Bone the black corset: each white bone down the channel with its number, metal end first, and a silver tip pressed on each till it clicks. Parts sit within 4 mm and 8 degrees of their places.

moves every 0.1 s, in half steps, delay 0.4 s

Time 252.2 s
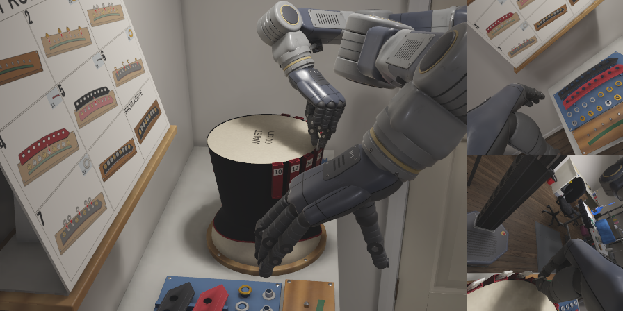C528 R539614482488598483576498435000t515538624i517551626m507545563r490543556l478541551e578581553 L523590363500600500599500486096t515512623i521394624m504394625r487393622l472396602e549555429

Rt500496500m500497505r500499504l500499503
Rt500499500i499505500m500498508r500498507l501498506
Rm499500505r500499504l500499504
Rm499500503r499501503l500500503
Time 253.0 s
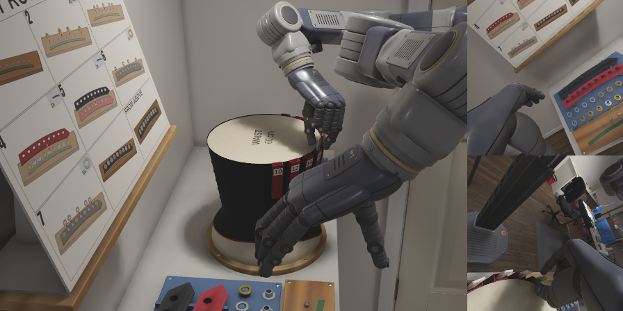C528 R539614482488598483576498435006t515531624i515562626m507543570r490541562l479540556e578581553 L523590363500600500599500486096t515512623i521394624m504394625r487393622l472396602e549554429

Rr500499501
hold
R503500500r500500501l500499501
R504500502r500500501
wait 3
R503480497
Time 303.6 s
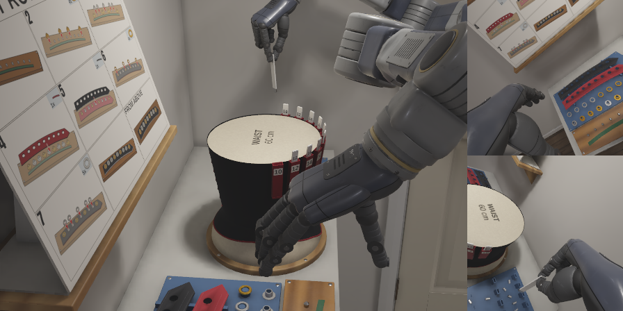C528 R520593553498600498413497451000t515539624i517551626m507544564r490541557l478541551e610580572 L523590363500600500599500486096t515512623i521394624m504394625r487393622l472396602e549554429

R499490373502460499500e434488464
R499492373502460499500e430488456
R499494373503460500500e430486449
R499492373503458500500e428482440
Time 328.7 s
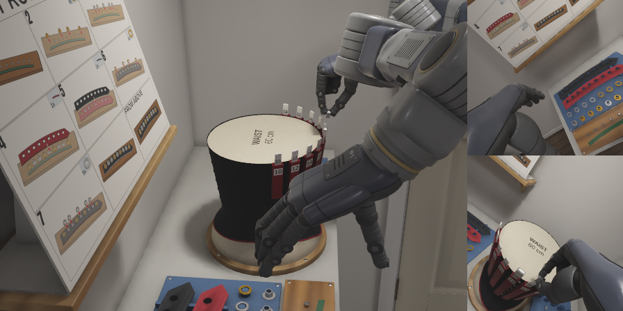C528 R545605498479598500403479511000t515537624i517554625m506545562r490542556l478542551e603575570 L523590363500600500599500486096t515512623i521394624m504394625r487393622l472396602e549554429

R502506499500496500500
R500512500500492503500
R500514500500492503500
R500512500500494503500
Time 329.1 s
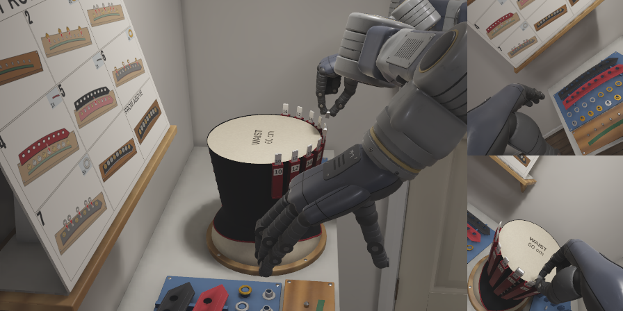C528 R545605498479598500403479511000t516537624i516555625m506545562r490543556l478542551e603576570 L523590363500600500599500486096t515512623i521394624m504394625r487393622l472396602e549554429

R500510500500496503500
R502508499
R502506499
R500504497
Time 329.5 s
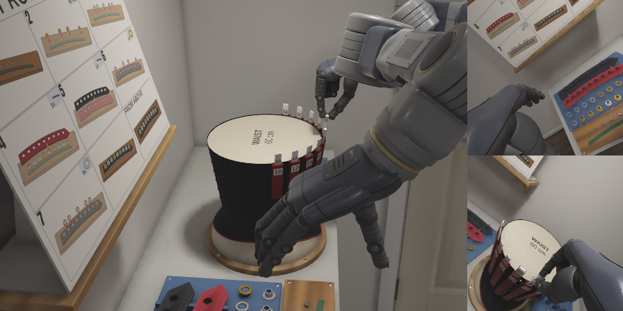C528 R545607498478598499403478508000t516537624i516555626m506545562r490543556l478542551e607578571 L523590363500600500599500486096t515512623i521394624m504394625r487393622l472396602e549554429

hold
hold
Rt500509497
hold
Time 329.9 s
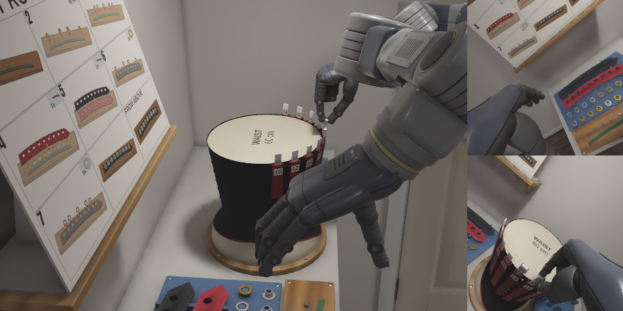C528 R545609498477597498403477505000t516537624i516555626m506545562r490543556l478542551e609580571 L523590363500600500599500486096t515512623i521394624m504394625r487393622l472396602e549554429

Rt501511496i502488495m500500501r500500501
R502504499t502518493i504481492l500500501
R502506499t502521491i504478490
R500508500
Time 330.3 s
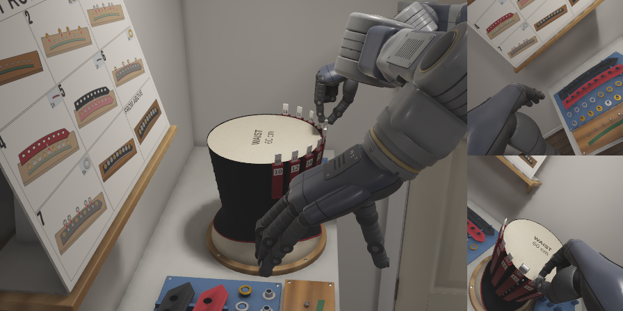C528 R544610498477597498403477505000t516537624i516555626m506545562r490543556l478542551e609580571 L523590363500600500599500486096t515512623i521394624m504394625r487393622l472396602e549554429

R500510500r500500499l501500500
R500514500
R500516500
hold
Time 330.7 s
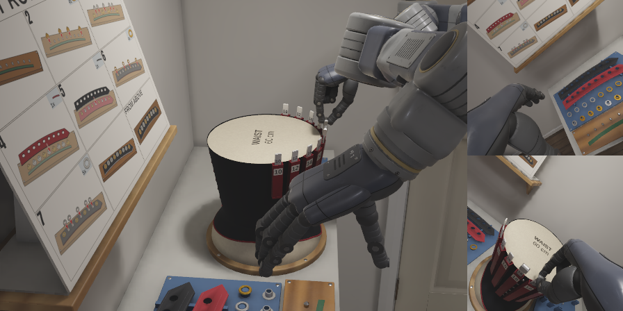C528 R544610498477597498403477505000t516538624i516554625m506545563r490543556l478542551e609580571 L523590363500600500599500486096t515512623i521394624m504394625r487393622l472396602e549554429

hold
R501504502t503517494i503479491m500500499r500501500
R503498500t502514495i502482492
Rt502512496i502484494
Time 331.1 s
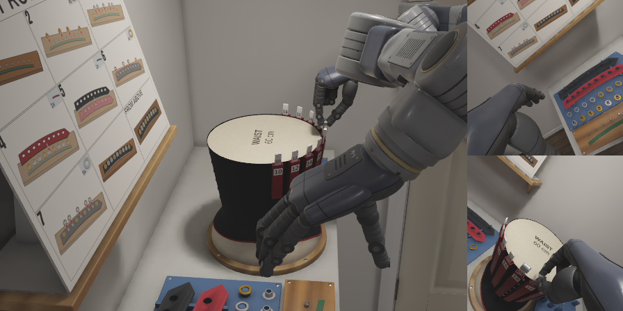C528 R544611498476597498403476505000t515539623i517555626m506545563r490543556l478542551e609581571 L523590363500600500599500486096t515512623i521394624m504394625r487393622l472396602e549554429

Rt503512496i503486495
R504500499t502511496i502487495
Rt502510497i502488496
hold
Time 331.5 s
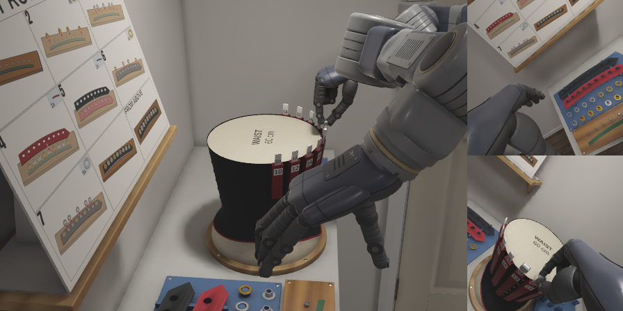C528 R544611498477597498403477505000t515538623i516555625m506545562r490543556l478542551e609581571 L523590363500600500599500486096t515512623i521394624m504394625r487393622l472396602e549555429

Rt502509497i502489496
Rt501507498i501492497
Rt500502499i500497499
Rt500499500i500501500
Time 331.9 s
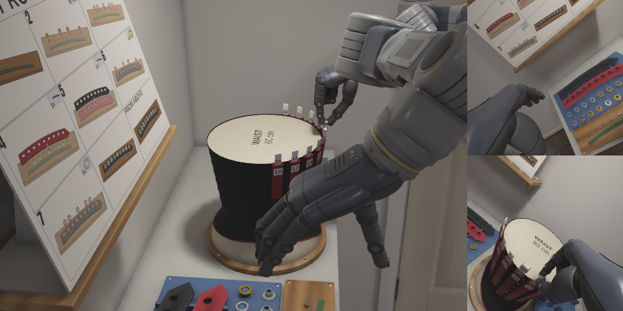C528 R544610498477597498403477505000t515538624i516555626m506545562r490543556l478542551e609581571 L523590363500600500599500486096t515512623i521394624m504394625r487393622l472396602e549554429

Rt500498500i500502500
Rt500497500i500503500
Rt500496500i499504500
Rt500495500i499507499m500499505r500498503l500499501
R502498499m500499504r500499503l501498505
Rm500499507r500498506l500499504
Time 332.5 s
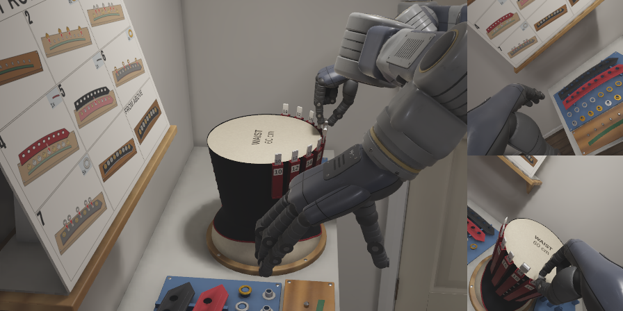C528 R544611498477597498403477505000t515536624i516556626m506545562r490543556l478542551e609581571 L523590363500600500599500486096t515512623i521394624m504394625r487393622l472396602e549554429

Ri500501500m500500504r500499504l500499503
R502496499m500501504l500500502
R504478499m500500502r500500502
R508462504m500500502r500500502l500500502e499472506
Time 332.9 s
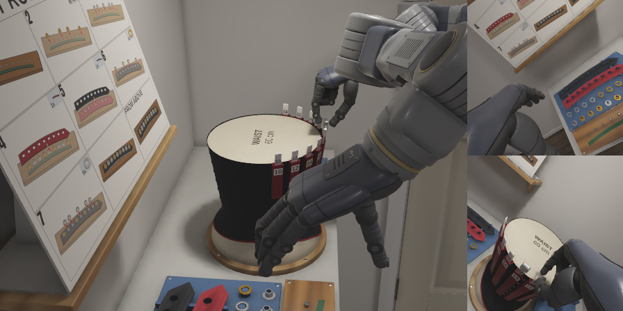C528 R544611498477597498403477505006t515532624i516561625m506545565r490542558l478541552e609581571 L523590363500600500599500486096t515512623i521394624m504394625r487393622l472396602e549554429

R511460530502498496500m500500502r500500502
R512474562502498493500t500502501i500498501m500499503r500499503l501499503
R510510588501498492500t500502500i500498500r500499502l501499502
R506548601501498492500t500502500i500498500e631542501
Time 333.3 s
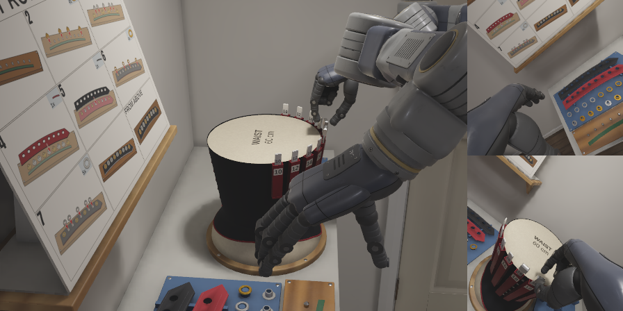C528 R544609498477597498403477505009t515530624i516564625m506544571r490541563l478540557e608580571 L523590363500600500599500486096t515512623i521394624m504394625r487393622l472396602e549554429

R501568602501498492500e622544490
R500574601501498492500e600534483
R500576598502498493500e579526479
R501576595502498493500e560520482
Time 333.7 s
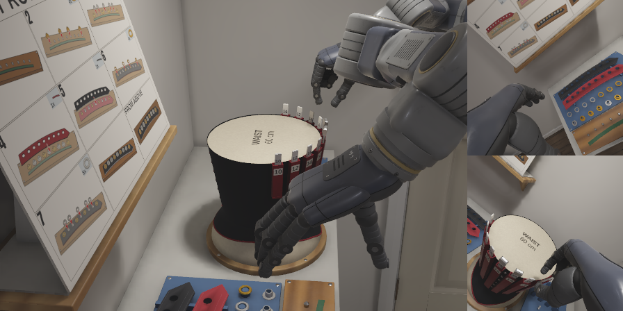C528 R546605510481598499402481504006t515531624i516562626m506543574r490540566l479539559e624579574 L523590363500600500599500486096t515512623i521394624m504394625r487393622l472396602e549554429

R501578595501498494500e541514484
R501578595501498494500
R502578594502498493500
R501580592503498495500
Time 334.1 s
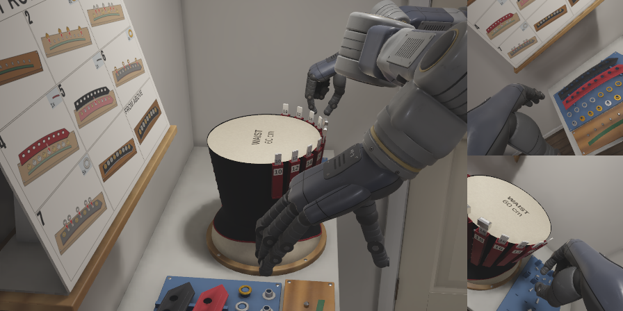C528 R546621533488599499401488503005t515532624i516562625m506543574r490540566l479539560e647587571 L523590363500600500599500486096t515512623i521394624m504394625r487393622l472396602e549554429

R500582591503498495500
R500584588502498493500
R499588581502500493500e473524499
R500588570503500495500e467526498
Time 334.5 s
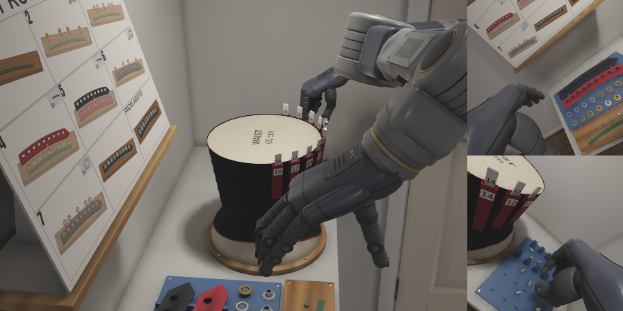C528 R547638554493600499400493501005t515532624i516562625m506543574r490540566l479539560e653590568 L523590363500600500599500486096t515512623i521394624m504394625r487393622l472396602e549554429

R502572537502498496500
R501550504
R502524493503500500500
hold
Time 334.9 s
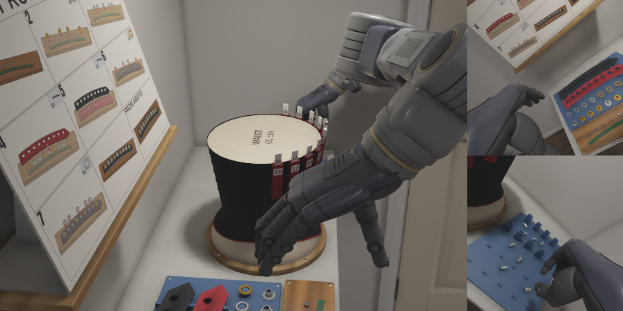C528 R546655571497600500400497500005t515532624i516562625m506543574r490540566l479539560e650595567 L523590363500600500599500486096t515512623i521394624m504394625r487393622l472396602e549554429

hold
hold
R498512491500498500500
R496526483502496499500
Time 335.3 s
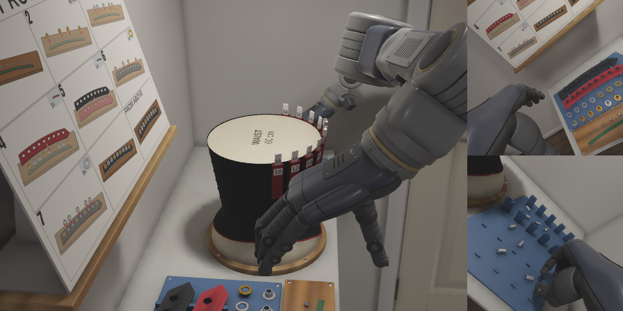C528 R546670578500600500400500499005t515532624i516562625m506543574r490540566l479539560e647600566 L523590363500600500599500486096t515512623i521394624m504394625r487393622l472396602e549554429

R497530484
R498524491500498500500
R501514494
hold
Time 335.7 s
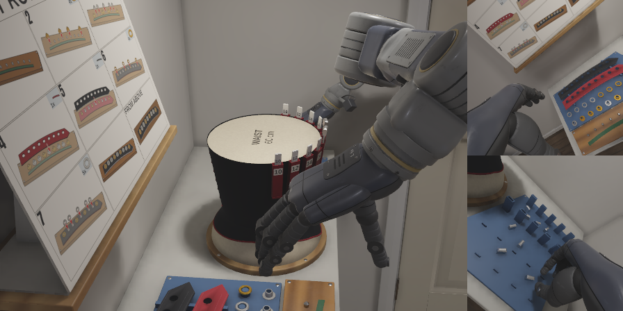C528 R546671577499600501400499499005t515532624i516562625m506543574r490540566l479539560e647601566 L523590363500600500599500486096t515512623i521394624m504394625r487393622l472396602e549554429

hold
R502498499
Rt500503500i500496500
Rt500504500
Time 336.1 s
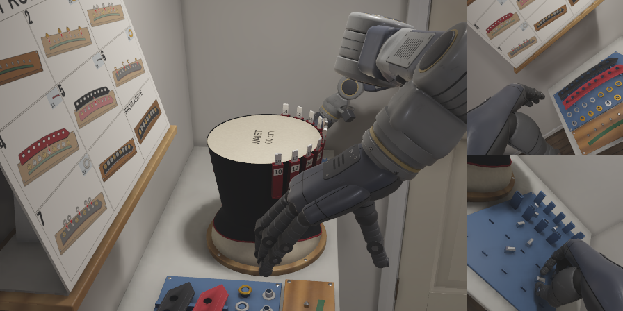C528 R545676575500600501400500497005t515532624i516562625m506543574r490540566l479539560e645604564 L523590363500600500599500486096t515512623i521394624m504394625r487393622l472396602e549554429

Ri500495500
Rt500504500i501495500
Ri501495500
Rt500501500i500498500
Rt501504498i501495498m500500499r500500499l500501499
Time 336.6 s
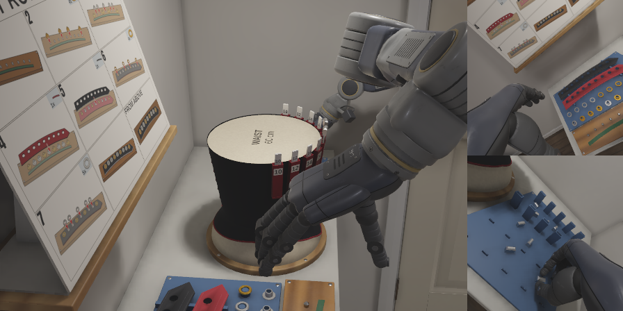C528 R545676575500600501400500497001t515535624i516559625m506543574r490540566l479539560e645604564 L523590363500600500599500486096t515512623i521394624m504394625r487393622l472396602e549554429

Rt501509497i501491496m500500497r500500497l500500497
Rt501510497l501500497
Ri502491497m500500497r500500497l501500497
R502494499m500500497r500500497l501501497
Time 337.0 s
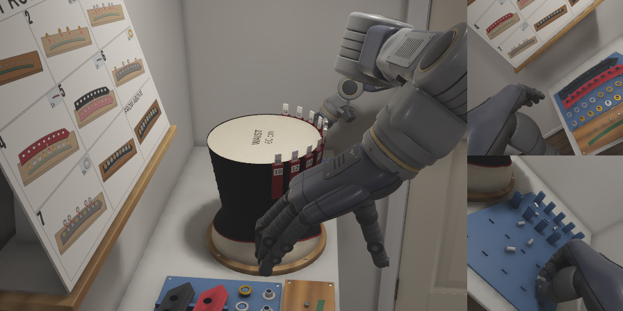C528 R545676575500600501400500497000t515536625i516556626m506543574r490540566l479539560e645604564 L523590363500600500599500486096t515512623i521394624m504394625r487393622l472396602e549554429

R502478499m500500497r500500497
R502456493m500500497r500500497l500500498e507476512
R501428470500498503500m500500497r500500497l500500498e517464514
R503406443499496506500e525462511
